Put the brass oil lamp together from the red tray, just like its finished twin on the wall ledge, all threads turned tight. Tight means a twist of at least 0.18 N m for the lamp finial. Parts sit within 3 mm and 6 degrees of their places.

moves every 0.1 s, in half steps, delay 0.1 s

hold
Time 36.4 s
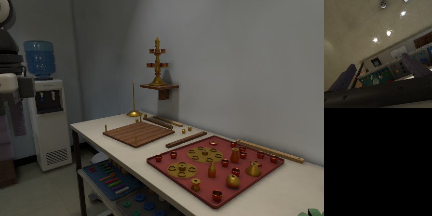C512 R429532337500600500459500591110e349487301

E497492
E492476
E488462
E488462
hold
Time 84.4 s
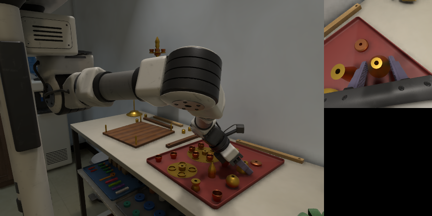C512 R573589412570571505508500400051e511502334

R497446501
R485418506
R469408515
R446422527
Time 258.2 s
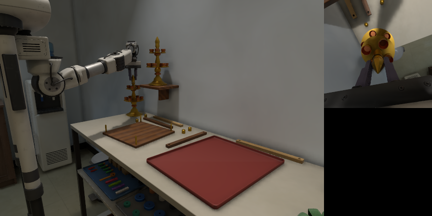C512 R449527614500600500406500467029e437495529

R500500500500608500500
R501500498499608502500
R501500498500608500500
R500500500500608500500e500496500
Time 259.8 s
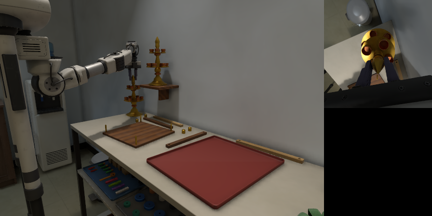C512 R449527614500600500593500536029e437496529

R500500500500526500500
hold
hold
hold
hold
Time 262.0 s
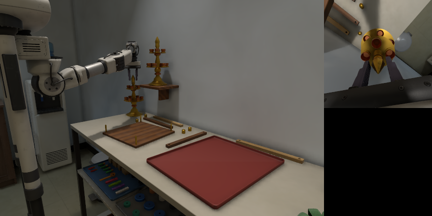C512 R449527614500600500403500478038e437495529

R500502500500382500500
R500500500500382500500e499496497
R500500500500382500500
R500498500500382500500
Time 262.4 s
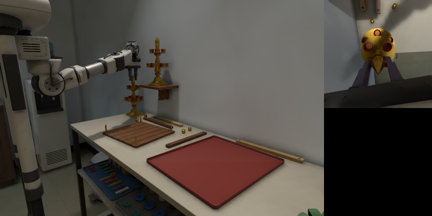C512 R449527614500600500453500412038e437495529

R500502500500382500500
R500500500501390498477e504496497
R500500500500430500500
R500498500500474500500
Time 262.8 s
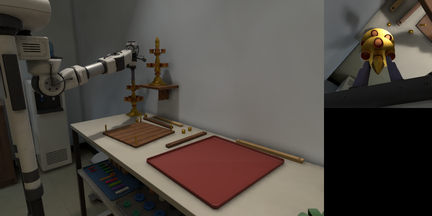C512 R449527614500600500523500403034e437495529

hold
R500502500500500500500
hold
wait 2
R500502500500544500500
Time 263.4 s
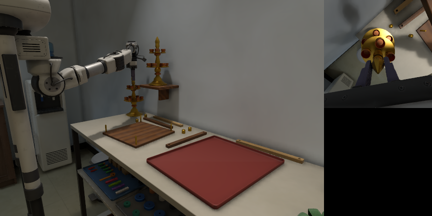C512 R449527614500600500525500403029e437495529

R500502500500588500500
R500502500500608500500e502500497
R500502500500608500500
R500502500500608500500
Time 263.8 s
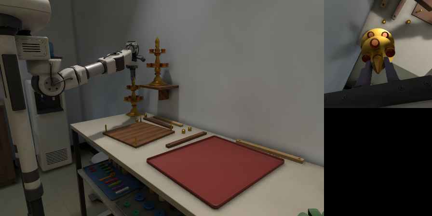C512 R449527614500600500466500406029e437495529

R500502500500608500500
R500502500500608500500e502498497
R500502500500608500500
R500502500500610500500
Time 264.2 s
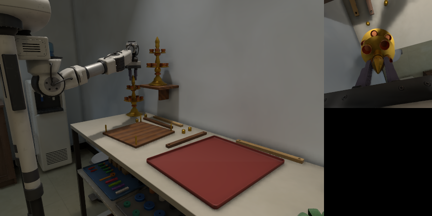C512 R449527614500600500410500457029e437495529

R500502500500610500500
R500502500500608500500e501496498
R502502501500608500500
R502502501500608500500
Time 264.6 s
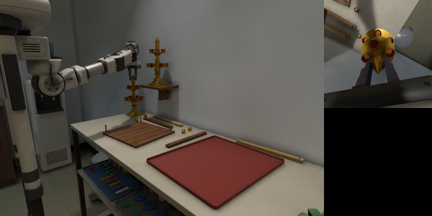C512 R449527614500600500406500534029e437495529

R502502501500608500500
R502502501500608500500e501498498
R502502501500608500500
R502502501500608500500
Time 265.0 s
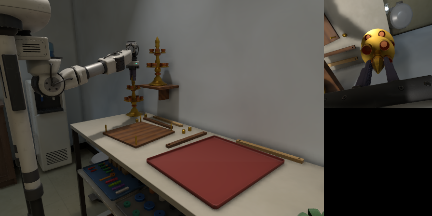C512 R449527614500600500457500590029e437495529

R503502499500610500500
R503502499500610500500e502496501
R503502499500608500500
R503502499500608500500
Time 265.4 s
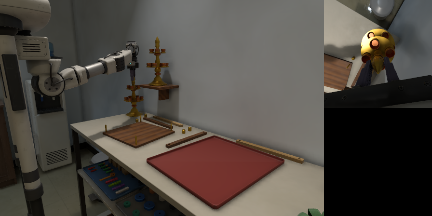C512 R449527614500600500534500594029e437495529

R501502498500608500500
R501502498500608500500e503498499
R501502498500602500510
R501502498500566500509
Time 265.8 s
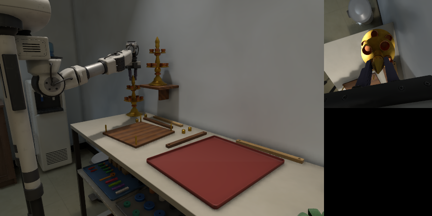C512 R449528614500600500590500543029e438495529

hold
hold
hold
hold
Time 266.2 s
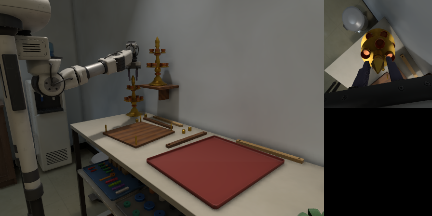C512 R449528614500600500597500525038e438496529

hold
hold
R500498500500454500500
R500498500500406500500e498496503
R500500500500384500500
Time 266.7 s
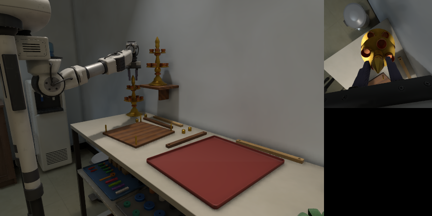C512 R449528614500600500584500554038e438495529

R500500500500382500500
R500502500500382500500e500498500
R500500500500382500500
R500498500500382500500
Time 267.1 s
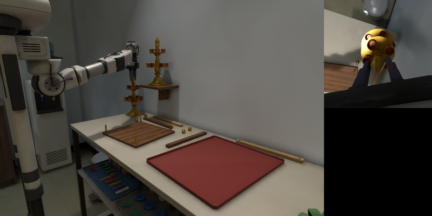C512 R449528614500600500514500599038e438495529

R500500500500382500500
R500502500500382500500e499496497
R500500500500382500500
R500498500501382498500
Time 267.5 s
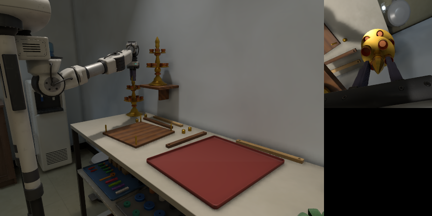C512 R449528614500600500434500575038e437495529

R500500500500382500500
R502502501500382500500e499498497
R500500500500382500500
R500498500501382498500
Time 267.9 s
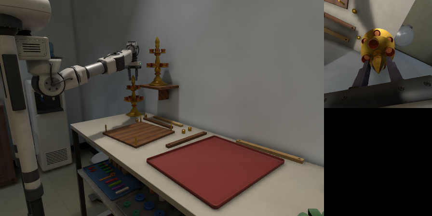C512 R449528614500600500400500500038e437495529

R500500500500382500500
R500500500500382500500e499496502
R500500500500382500500
R500498500501382498500
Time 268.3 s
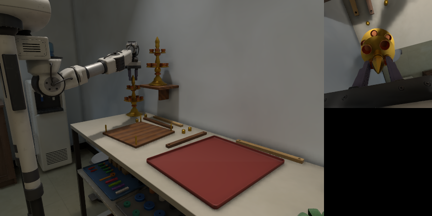C512 R449527614500600500435500424038e437495529

R500502500500382500500
R500500500500382500500e499496497
R499500502500390500477
R500498500501430498500
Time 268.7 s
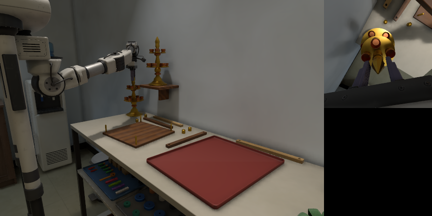C512 R449527614500600500513500401038e437495529

R500500500500472500500
hold
hold
hold
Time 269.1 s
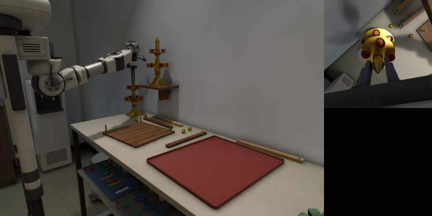C512 R449527614500600500525500403029e437495529

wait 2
R500500500500544500500
R500500500500588500500
R500500500500608500500e501498498
R500500500500608500500
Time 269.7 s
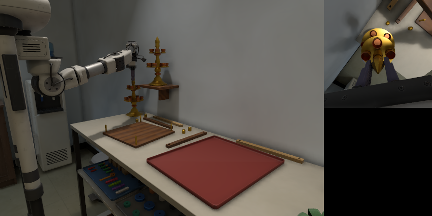C512 R449527614500600500485500401029e437495529

R500500500500608500500
R499500502500608500500e499498497
R499500502500608500500
R499500502500608500500
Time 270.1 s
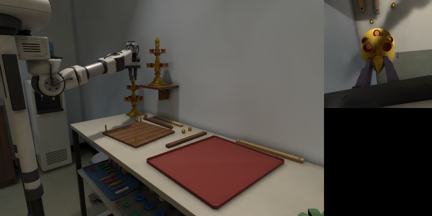C512 R449527614500600500419500441029e437495529

R499500502500608500500
R499500502500608500500e499498497
R499500502500608500500
R501500503500608500500
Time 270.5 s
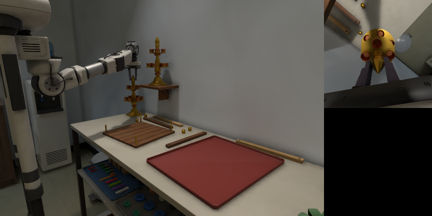C512 R449528614500600500401500515029e437495529

R502500501500608500500e499498502
R502500501500608500500
R502500501500608500500
R502500501501610498500e501498498
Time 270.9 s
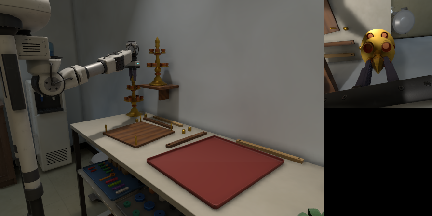C512 R449528614500600499441500580029e437495529

R502500501501610498500
R502500501500608500500
R502500501500608500500
R502500501500608500500e501496498
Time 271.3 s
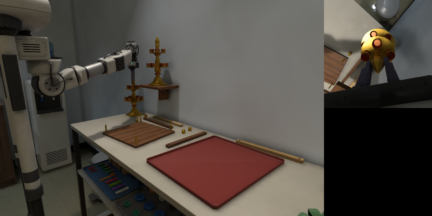C512 R449528614500600500515500599029e437496529

R500500500500608500500
R500500500500608500500
R501500498500608500500
R501500498500602500510e501496498
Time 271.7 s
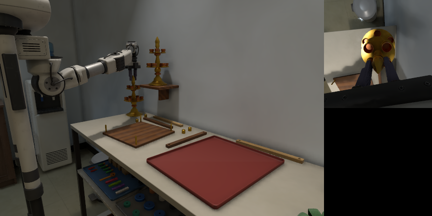C512 R449528614500600500581500559029e438496529

R501500498500566500509
hold
hold
R500500500
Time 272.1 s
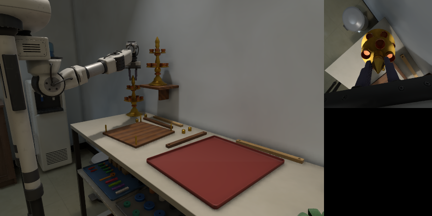C512 R449528614500600500597500524039e438495529

hold
hold
hold
R500500500500452500500
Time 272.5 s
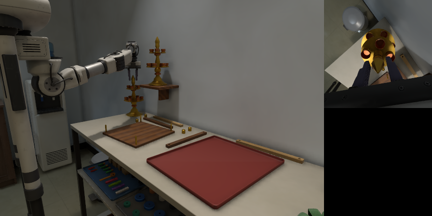C512 R449528614500600500597500524038e438495529

R500500500500406500500
R500502500500384500500
R500500500500382500500e500496500
R500500500500382500500
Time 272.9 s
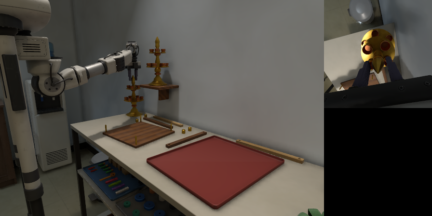C512 R449528614500600500563500578038e437496529

R500498500500382500500
R500502500500382500500
R500500500500382500500e498496499
R500500500500382500500
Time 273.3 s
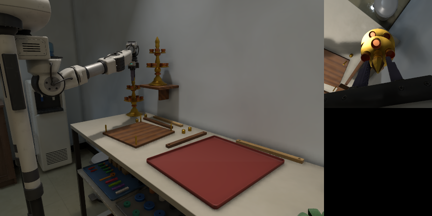C512 R449528614500600500482500598038e437496529

R500498500500382500500
R500502500500382500500
R500502500500382500500e501496494
R500500500500382500500
